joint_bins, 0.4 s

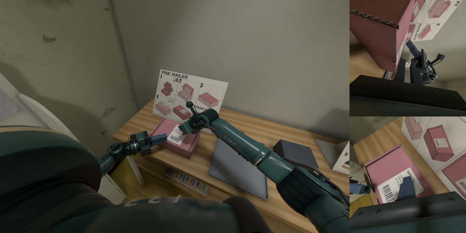R joints 59 -3 -74 66 -122 52 -6, 513 196 92, 24 60 -76, 93 -36 1, 0. L joints -26 30 7 111 -60 35 1, 409 240 101, 77 -64 -7, 9 1 100, 13. Torso joints 429. Base. Head 26 42. Camera 105 36 563, 67 33 -67, 44 -90 0

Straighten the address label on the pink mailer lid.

122 134 123 150 114 131 147 0 126 134 138 127 135 135 130 31 128 128 128 128 128 128
